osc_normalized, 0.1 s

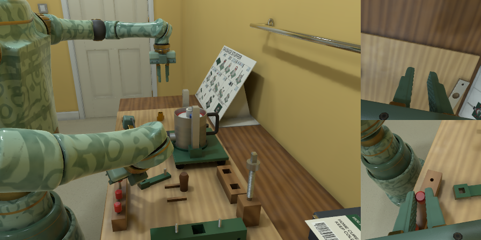R 351 -222 87, -35 61 -71, 87 50 0, 15. L 524 399 159, 1 0 -100, 100 -3 1, 22. Base. Camera 412 -822 485, 14 91 -39, 99 -15 -1

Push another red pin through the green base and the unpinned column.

[0.002, 0.000, 0.040, 0.000, 0.000, 0.000, 1.00, 0.000, 0.000, 0.000, 0.000, 0.000, 0.000, 0.61, 0.000, 0.000, 0.000]
